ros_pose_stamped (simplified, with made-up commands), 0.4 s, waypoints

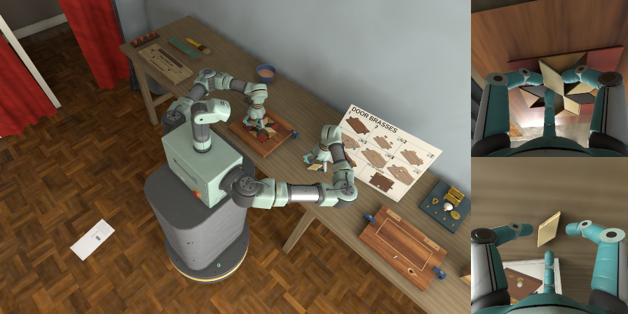R 510 -280 848, 0 0 -100, 50 87 0, 57, tips 0 -37 138, 32 18 138, -31 18 138. L 469 105 848, 0 -2 -100, 93 37 -1, 30, tips 0 29 132, 17 -10 133, -17 -10 133. Base. Camera -337 -496 1995, 42 38 -83, 71 -70 4
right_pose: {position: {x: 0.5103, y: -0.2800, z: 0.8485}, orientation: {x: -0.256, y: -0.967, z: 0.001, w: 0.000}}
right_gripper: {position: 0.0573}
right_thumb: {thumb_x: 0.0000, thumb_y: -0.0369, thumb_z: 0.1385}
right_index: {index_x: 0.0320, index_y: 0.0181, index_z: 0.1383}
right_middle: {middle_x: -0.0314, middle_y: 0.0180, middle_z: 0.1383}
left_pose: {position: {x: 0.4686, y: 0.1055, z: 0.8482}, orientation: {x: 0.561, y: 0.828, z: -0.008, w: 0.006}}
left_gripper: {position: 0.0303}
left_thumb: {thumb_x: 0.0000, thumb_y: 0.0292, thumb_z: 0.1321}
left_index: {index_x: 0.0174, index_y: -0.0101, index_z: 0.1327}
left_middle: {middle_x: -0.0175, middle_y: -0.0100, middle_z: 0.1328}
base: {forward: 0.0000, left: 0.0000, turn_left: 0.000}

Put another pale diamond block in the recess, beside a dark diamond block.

right_pose: {position: {x: 0.5105, y: -0.2810, z: 0.8285}, orientation: {x: -0.261, y: -0.965, z: -0.001, w: -0.003}}
right_gripper: {position: 0.0443}
right_thumb: {thumb_x: 0.0000, thumb_y: -0.0320, thumb_z: 0.1325}
right_index: {index_x: 0.0251, index_y: 0.0146, index_z: 0.1325}
right_middle: {middle_x: -0.0245, middle_y: 0.0144, middle_z: 0.1324}
left_pose: {position: {x: 0.4684, y: 0.1058, z: 0.8550}, orientation: {x: 0.561, y: 0.828, z: -0.008, w: 0.007}}
left_gripper: {position: 0.0349}
left_thumb: {thumb_x: 0.0000, thumb_y: 0.0313, thumb_z: 0.1350}
left_index: {index_x: 0.0199, index_y: -0.0116, index_z: 0.1328}
left_middle: {middle_x: -0.0200, middle_y: -0.0115, middle_z: 0.1329}
